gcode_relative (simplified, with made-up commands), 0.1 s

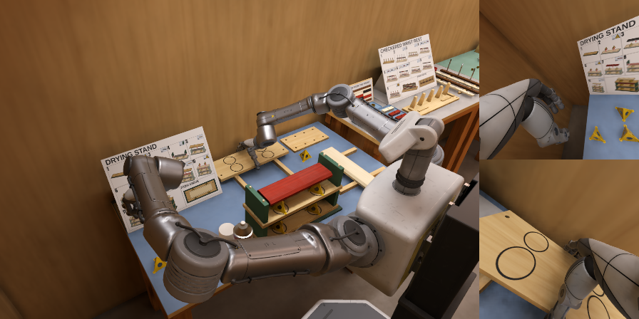R 794 -167 22, 2 -1 -100, 98 -20 2, 104, tips 8 -15 130, 27 128 125, 8 126 127, -12 127 122. L 599 471 282, 0 -1 -100, -88 -48 0, 39, tips 14 -23 134, 26 -78 135, 7 -79 135, -10 -43 71. Base. Camera -141 785 1085, 57 -54 -62, -70 -72 -1

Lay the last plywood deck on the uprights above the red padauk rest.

T1 G91 G1 X0.1 Y0.5 Z16.2
T2 G91 G1 X0.0 Y0.0 Z0.0 A0.0 B0.0 C0.0 S38.9
